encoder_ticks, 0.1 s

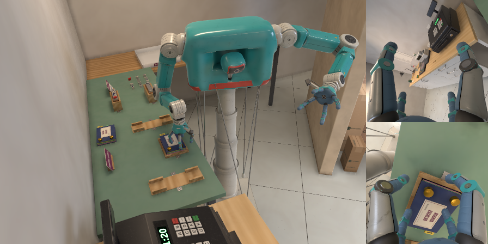R joints -19 18 -17 130 12 -105 116, 210 -274 63, 1 0 -100, -11 -99 0, 88, tips 0 -50 123, 51 0 123, 0 52 124, -53 0 123. L joints -6 77 -17 127 39 3 95, 428 291 354, 76 -64 -11, -63 -69 -36, 126, tips 0 73 123, 73 0 123, 0 -73 123, -73 0 123. Torso joints 648. Base. Camera 1312 -233 964, -82 -2 -57, 4 100 -8
1830,2249,1852,3523,2180,849,3373,88,0,-50,123,51,0,123,0,52,124,-53,0,123,1984,2924,1857,3496,2494,2084,3134,126,0,73,123,73,0,123,0,-73,123,-73,0,123,648,0,0,2048

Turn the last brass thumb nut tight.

1834,2255,1886,3586,2232,817,3347,90,0,-51,124,53,0,122,0,53,123,-51,0,124,1985,2923,1856,3496,2494,2083,3134,126,0,73,123,73,0,123,0,-73,123,-73,0,123,649,0,0,2048
